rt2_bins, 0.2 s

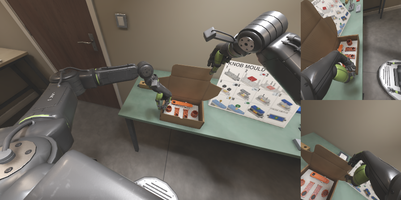R 588 -35 1158, 14 8 -99, 98 15 16, 34, tips 15 22 124, 24 71 125, 7 72 125, -10 41 66, -21 39 59. L 463 127 950, -32 -4 -95, -60 79 16, 4, tips 15 -34 124, 24 -54 126, 6 -53 125, -10 -40 66, -22 -39 60. Base. Head 24 48. Camera 96 33 1425, 61 27 -75, 41 -91 0

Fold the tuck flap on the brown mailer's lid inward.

0 142 148 125 130 128 128 162 128 128 128 128 128 128 128 128 128 128 128 128 128 128 128 140 134 131 103 94 105 255 128 126 128 128 128 128 128 129 128 128 128 128 128 128 128 128 128 128 128 128
